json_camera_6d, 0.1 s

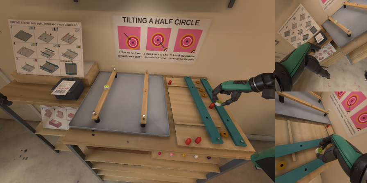R 388 48 540, -2 73 69, -68 -52 53, 19, tips 15 31 124, 24 64 125, 5 64 125, -10 42 57, -22 41 51. L -411 72 310, -1 73 68, -11 67 -73, 96, tips 15 12 123, 21 -106 124, 4 -106 125, -13 -107 122, -28 -104 102. Base. Head -15 38. Camera 491, 2 -73 -68
{"right": {"position": [0.388, 0.048, 0.540], "rotation": [-0.737, 0.454, -0.501, -0.676, -0.515, 0.527], "gripper": 0.019, "thumb": [0.015, 0.031, 0.124], "index": [0.024, 0.064, 0.125], "middle": [0.005, 0.064, 0.125], "ring": [-0.010, 0.042, 0.057], "little": [-0.022, 0.041, 0.051]}, "left": {"position": [-0.411, 0.072, 0.310], "rotation": [0.993, 0.087, -0.075, -0.114, 0.673, -0.731], "gripper": 0.096, "thumb": [0.015, 0.012, 0.123], "index": [0.021, -0.106, 0.124], "middle": [0.004, -0.106, 0.125], "ring": [-0.013, -0.107, 0.122], "little": [-0.028, -0.104, 0.102]}, "base": [0.000, 0.000, 0.000], "head": [-0.263, 0.663]}

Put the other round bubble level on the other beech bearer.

{"right": {"position": [0.350, 0.020, 0.531], "rotation": [-0.730, 0.455, -0.510, -0.683, -0.507, 0.526], "gripper": 0.004, "thumb": [0.016, 0.048, 0.119], "index": [0.023, 0.057, 0.123], "middle": [0.006, 0.056, 0.122], "ring": [-0.011, 0.043, 0.056], "little": [-0.021, 0.042, 0.051]}, "left": {"position": [-0.411, 0.072, 0.310], "rotation": [0.993, 0.086, -0.075, -0.114, 0.673, -0.731], "gripper": 0.096, "thumb": [0.015, 0.012, 0.123], "index": [0.021, -0.106, 0.124], "middle": [0.004, -0.106, 0.125], "ring": [-0.013, -0.107, 0.122], "little": [-0.028, -0.104, 0.102]}, "base": [0.000, 0.000, 0.000], "head": [-0.265, 0.662]}
